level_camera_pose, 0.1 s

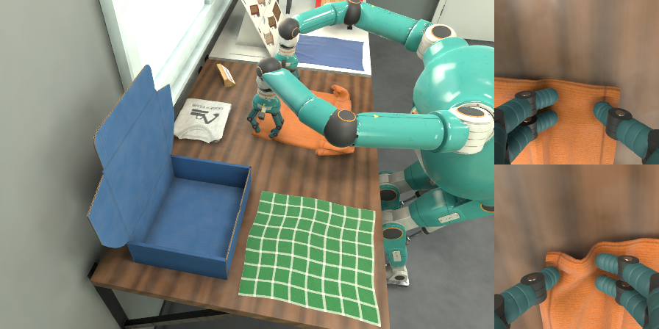R 150 807 1200, 0 100 0, 96 0 -29, 33, tips 0 -25 144, 12 26 146, -12 25 146. L 70 807 941, 0 100 0, -95 0 30, 33, tips 0 24 145, 12 -25 146, -12 -25 146. Base. Camera 825, 1 72 70, 100 -1 0
R537702550500600500596500471033t500500500i500500500m500500500 L517702485500600500405500530033t500500500i500500500m500500500 B500500500

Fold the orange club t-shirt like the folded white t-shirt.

R537702550500600500596500471000t500531486i500475491m500475491 L517702485500600500405500530000t500480492i500516495m500517495
